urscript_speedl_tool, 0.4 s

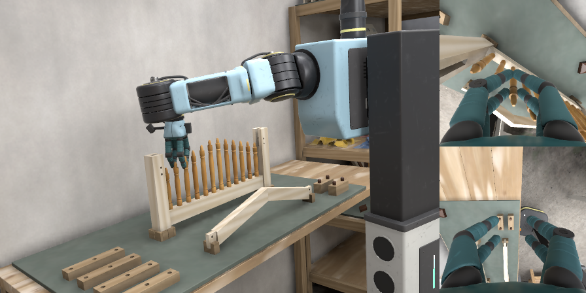R 488 173 1546, 0 100 0, 73 0 -69, 43, tips 19 -30 131, 19 30 131, -19 30 131, -19 -30 131. L -149 271 1259, 0 100 0, 17 0 99, 0, tips 19 7 130, 19 -6 130, -19 -12 131, -19 15 131. Base. Camera 485, -1 18 98, 100 8 0

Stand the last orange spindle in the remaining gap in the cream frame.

speedl(in_tool([0.000, 0.000, 0.000, 0.00, 0.00, 0.00]), a=5) # right
rq_move(155) # right
set_thumb([0.000, 0.000, 0.000]) # right
set_index([0.000, 0.000, 0.000]) # right
set_middle([0.000, 0.000, 0.000]) # right
set_ring([0.000, 0.000, 0.000]) # right
speedl(in_tool([0.001, 0.000, -0.005, 0.00, 0.00, 0.00]), a=5) # left
rq_move(248) # left
set_thumb([0.000, 0.017, 0.003]) # left
set_index([0.000, -0.020, 0.005]) # left
set_middle([0.000, -0.015, 0.004]) # left
set_ring([0.000, 0.011, 0.004]) # left
set_base([0.000, 0.000, 0.000])
